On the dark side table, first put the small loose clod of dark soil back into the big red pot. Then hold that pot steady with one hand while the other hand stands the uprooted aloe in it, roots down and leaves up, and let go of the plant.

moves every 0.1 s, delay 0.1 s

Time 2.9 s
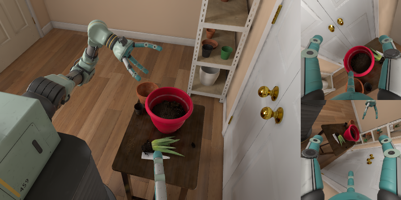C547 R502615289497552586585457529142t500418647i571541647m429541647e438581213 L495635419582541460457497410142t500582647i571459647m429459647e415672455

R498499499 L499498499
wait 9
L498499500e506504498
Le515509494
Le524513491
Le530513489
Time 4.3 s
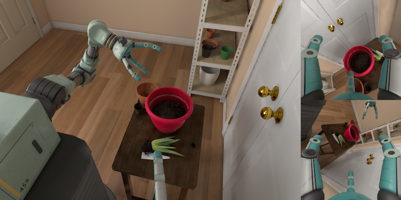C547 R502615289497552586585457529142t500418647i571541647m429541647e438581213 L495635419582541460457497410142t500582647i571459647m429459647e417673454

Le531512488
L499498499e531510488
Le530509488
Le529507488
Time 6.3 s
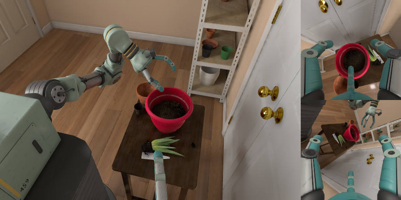C547 R502615289497552586585457529142t500418647i571541647m429541647e438581213 L511643409573564476481486403102t500563647i549472647m451472647e449668448

L530515478498486517500t500492500i490506498m510506498e524456503
L529515480498487516500t500492500i490506493m510506493e530464493
L529515480498487516500t500492500i489506489m511506489
L532515478498486518500t500492500i489506488m511506488
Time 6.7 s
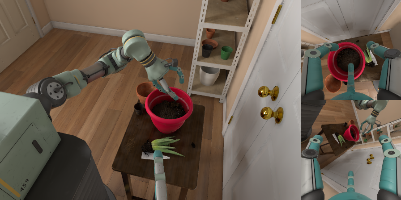C547 R502614289497552586585457529142t500418647i571541647m429541647e438581213 L521650401560579487501483401076t500553647i537479645m463479645e457652450

L536517474498484520500t500489494i496502494m504502494
L541519471498483522500t500488491i497502496m503502496
L544521469499481524500t500488488i498501498m502501498
L545525469499481525500t500489492e550470452
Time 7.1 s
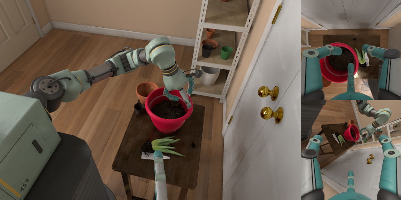C547 R502615289497552586585457529142t500418647i571541647m429541647e438581213 L534657393540592495525484404052t500538640i528484634m472484634e472645441

L545529469499480525500t500488498i489506494m511506494e547473447
L541537474499481523500t500501500i499500500m501500500e540480448
L534545479499483520500t500501498i501499501m499499501e533490451
L523553487499488515500t500501497i502499501m498499501e521500465
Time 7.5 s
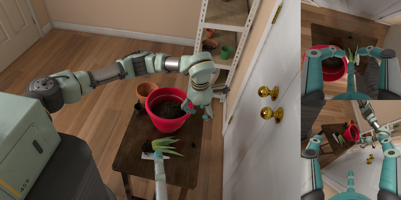C547 R502615289497552586585457529142t500418647i571541647m429541647e437581213 L547666384515599500546493412035t500528636i521488630m479488630e487636424

L511557495499492510500t500499498i503499501m497499501e510511480
L501558501499496505500t500499499e500520495
L494558505i502499501m498499501
L491557508
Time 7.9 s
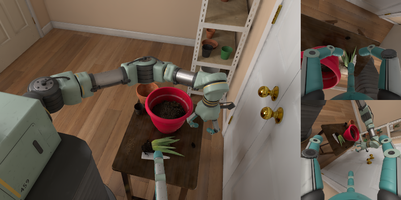C547 R502614289497552586585457529142t500418647i571541647m429541647e437581213 L552686381500600500557500418043t500530633i525486632m475486632e492637416

L490556508
L491554508
L491551507
L492542506
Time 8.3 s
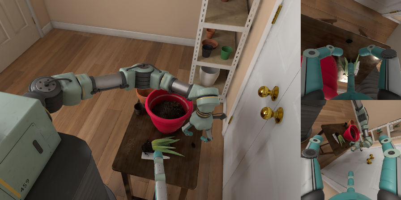C547 R502614289497552586585457529142t500418647i571541647m429541647e437581213 L550705384500600500557500418044t500530633i526485633m474485633e489647419

L494530505
L496517503
hold
L498502500
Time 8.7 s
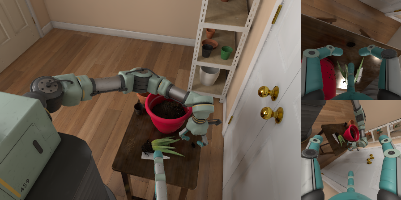C547 R502614289497552586585457529142t500418647i571541647m429541647e437581213 L548716386500600500557500418044t500530633i526485633m474485633e486654420

hold
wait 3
L498497499
L498496499
hold
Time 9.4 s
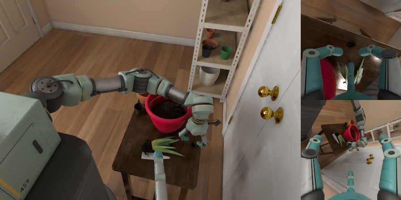C547 R502615289497552586585457529142t500418647i571541647m429541647e437581213 L548716386500600500557500418044t500530633i526485633m474485633e486654420

hold
hold
L500502500i499500500m501500500
L501506499
L502514499500499500500
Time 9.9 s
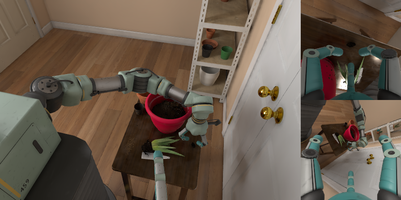C547 R502614289497552586585457529142t500418647i571541647m429541647e437581213 L548716386500600500557500418044t500530633i526485633m474485633e486654420

L503520499
L502524500
L501523499
L500517499
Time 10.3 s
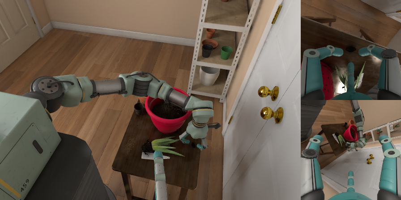C547 R502615289497552586585457529142t500418647i571541647m429541647e437581213 L549723386500600500558500418043t500530633i525485633m475485633e486657418

L500510500
L499505500
hold
hold
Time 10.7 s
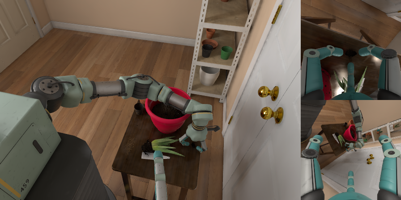C547 R502615289497552586585457529142t500418647i571541647m429541647e437581213 L549727386500600500558500419043t500530633i525485633m475485633e486660417

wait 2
L499500499
L499502499
L499503499
L498504500
